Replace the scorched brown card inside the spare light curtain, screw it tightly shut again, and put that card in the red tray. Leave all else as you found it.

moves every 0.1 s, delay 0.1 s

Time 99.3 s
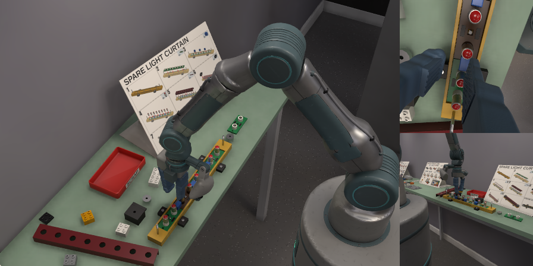C546 R485805483499600499585500447026e541664466

R509500506500495499500
hold
R501499500
hold
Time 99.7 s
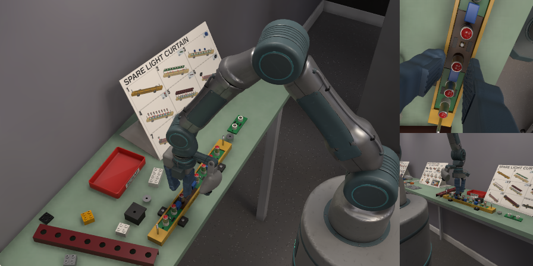C546 R487805485500600499587500451026e541663467

hold
hold
R501499499
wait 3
R500508500
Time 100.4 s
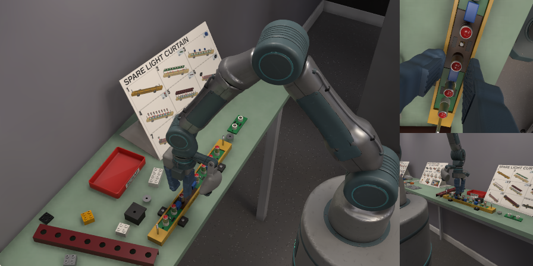C546 R487805485500600500587500451026e541663467

R500517500
R499519501
R498513501
R499506501
